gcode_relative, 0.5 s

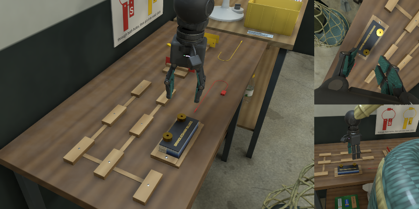R 555 153 140, 0 0 -100, 96 27 0, 60. Camera 340 752 580, 35 -71 -61, -89 -46 3

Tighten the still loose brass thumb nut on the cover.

G91 G1 X-0.4 Y-0.5 Z11.5
